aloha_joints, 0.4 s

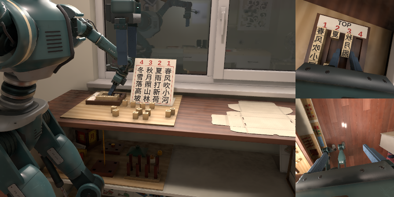R joints -26 134 39 109 -52 82 -140, 401 -262 391, 0 0 -100, 0 -100 0, 110. L joints 91 100 -130 85 -95 80 167, 127 623 54, -50 1 -87, 1 100 0, 30. Torso joints 381. Base. Camera 523 -895 478, -11 95 -28, 99 12 0
[1.594, 1.747, -2.275, 1.485, -1.654, 1.395, 2.911, 0.27, -0.460, 2.336, 0.680, 1.894, -0.910, 1.429, -2.435, 1.00, 0.381, 0.000, 0.000, 0.000]

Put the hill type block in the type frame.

[1.593, 1.795, -2.190, 1.549, -1.704, 1.481, 2.902, 0.27, -0.461, 2.336, 0.680, 1.894, -0.910, 1.429, -2.436, 1.00, 0.381, 0.000, 0.000, 0.000]
